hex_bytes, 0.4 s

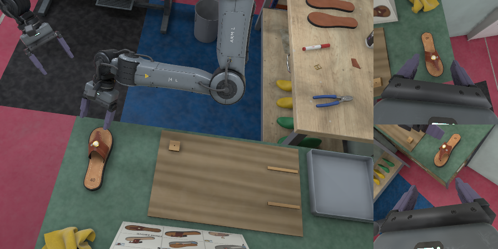R -372 863 655, 45 78 -43, -74 6 -67, 94. L -228 914 470, -27 81 -52, -89 0 45, 80. Base. Camera 1119, 7 89 45, 100 -8 0

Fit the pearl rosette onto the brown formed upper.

done
